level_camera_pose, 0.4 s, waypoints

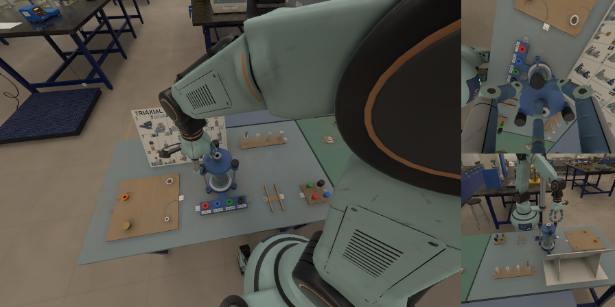R -103 460 282, 0 100 0, -1 0 100, 37, tips 0 -27 146, 23 13 147, -23 13 146. Base. Camera 718, 0 82 57, 100 0 0
R474615320500600500499500600037t500500500i500500500m500500500 B500500500

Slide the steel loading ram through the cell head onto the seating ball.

R484610335500600500474500597037
